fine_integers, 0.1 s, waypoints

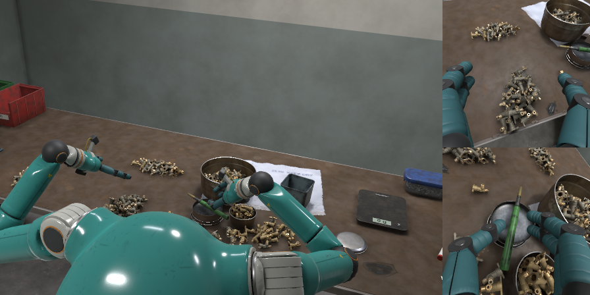R 550 46 103, 39 69 -61, 92 -24 32, 30, tips 0 -24 146, 12 23 146, -12 23 147. L 480 381 168, 78 -26 -57, -31 -95 0, 123, tips 0 70 145, 12 -69 147, -12 -70 147. Camera -608 -318 896, 85 26 -45, 32 -95 5
55041,4579,10257,-19161,-17392,-12180,2975,0,-2392,14554,1152,2270,14643,-1151,2317,14687,48003,38096,16755,26295,-4215,13674,12271,0,7026,14544,1151,-6921,14675,-1151,-6989,14683

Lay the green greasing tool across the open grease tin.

52881,593,15638,-19160,-17396,-12142,2950,0,-2401,14551,1152,2247,14651,-1151,2312,14680,48023,38063,16738,26300,-4210,13673,12252,0,6966,14691,1152,-6929,14668,-1152,-6892,14743
